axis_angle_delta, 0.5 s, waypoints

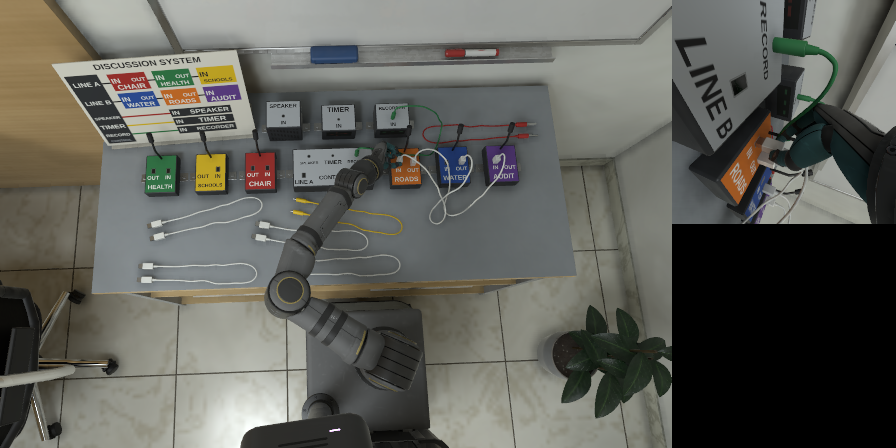R 573 -68 68, 0 -76 -64, 100 -3 2, 4, tips 12 28 104, 13 51 105, 6 38 54. Base. Camera 113 136 1280, 23 -2 -97, -4 -100 2

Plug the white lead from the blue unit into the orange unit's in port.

position: -0.1 0.0 -0.8; rotation: 0.21 0.95 -0.22 0.1; gripper: 0.0; thumb: 0.2 1.3 -0.4; index: 0.2 -1.4 -0.5; middle: 0.0 0.0 -0.1
base: 0.0 0.0 0.0
